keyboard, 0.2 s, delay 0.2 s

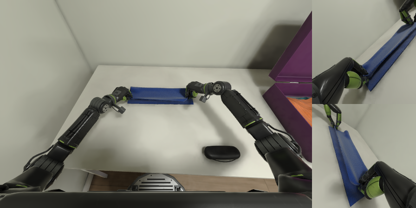R 200 556 501, -15 97 19, -65 -24 72, 0, tips 17 31 124, 21 47 125, 5 45 125, -12 47 122, -28 49 109. L -168 559 487, 20 89 41, -38 45 -81, 0, tips 16 -43 124, 23 -57 127, 4 -44 124, -12 -47 122, -28 -49 109. Base. Head 0 52. Camera 585, 0 79 62, 100 0 0

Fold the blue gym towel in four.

R> r4 i1 j1
